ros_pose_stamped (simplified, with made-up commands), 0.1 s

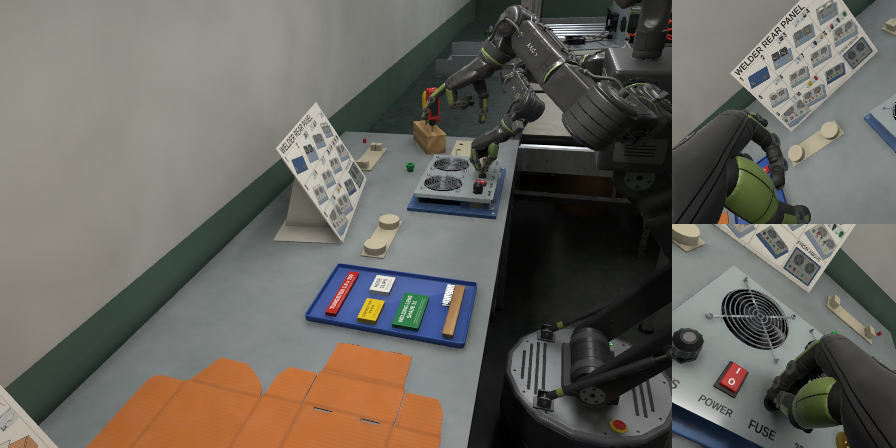R 381 -44 73, 4 1 -100, 100 -1 4, 0, tips 15 47 122, 23 48 124, 6 47 124, -10 43 56, -22 42 51. L 403 266 329, -1 -1 -100, -100 1 1, 61, tips 14 -6 125, 19 -31 88, 4 -132 119, -9 -33 67, -19 -34 62. Base. Camera 238 1443 690, 34 -81 -47, -93 -35 -7
right_pose: {position: {x: 0.3814, y: -0.0439, z: 0.0732}, orientation: {x: 0.710, y: 0.704, z: 0.017, w: 0.010}}
right_gripper: {position: 0.0000}
right_thumb: {thumb_x: 0.0148, thumb_y: 0.0468, thumb_z: 0.1220}
right_index: {index_x: 0.0233, index_y: 0.0476, index_z: 0.1245}
right_middle: {middle_x: 0.0055, middle_y: 0.0467, middle_z: 0.1236}
right_ring: {ring_x: -0.0104, ring_y: 0.0430, ring_z: 0.0560}
right_little: {little_x: -0.0221, little_y: 0.0418, little_z: 0.0511}
left_pose: {position: {x: 0.4025, y: 0.2660, z: 0.3294}, orientation: {x: 0.704, y: -0.710, z: -0.001, w: 0.006}}
left_gripper: {position: 0.0607}
left_thumb: {thumb_x: 0.0137, thumb_y: -0.0056, thumb_z: 0.1248}
left_index: {index_x: 0.0194, index_y: -0.0308, index_z: 0.0877}
left_middle: {middle_x: 0.0044, middle_y: -0.1317, middle_z: 0.1186}
left_ring: {ring_x: -0.0092, ring_y: -0.0328, ring_z: 0.0671}
left_little: {little_x: -0.0193, little_y: -0.0337, little_z: 0.0620}
base: {forward: 0.0000, left: 0.0000, turn_left: 0.000}

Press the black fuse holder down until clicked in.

right_pose: {position: {x: 0.3786, y: -0.0446, z: 0.0606}, orientation: {x: 0.709, y: 0.705, z: 0.009, w: 0.007}}
right_thumb: {thumb_x: 0.0168, thumb_y: 0.0628, thumb_z: 0.1130}
right_index: {index_x: 0.0213, index_y: 0.0396, index_z: 0.1205}
right_middle: {middle_x: 0.0045, middle_y: 0.0407, middle_z: 0.1196}
right_ring: {ring_x: -0.0104, ring_y: 0.0437, ring_z: 0.0543}
right_little: {little_x: -0.0220, little_y: 0.0426, little_z: 0.0494}
left_pose: {position: {x: 0.4028, y: 0.2663, z: 0.3291}, orientation: {x: 0.704, y: -0.710, z: -0.001, w: 0.007}}
left_gripper: {position: 0.0609}
left_thumb: {thumb_x: 0.0138, thumb_y: -0.0053, thumb_z: 0.1248}
left_index: {index_x: 0.0194, index_y: -0.0308, index_z: 0.0876}
left_ring: {ring_x: -0.0097, ring_y: -0.0326, ring_z: 0.0671}
left_little: {little_x: -0.0184, little_y: -0.0338, little_z: 0.0621}
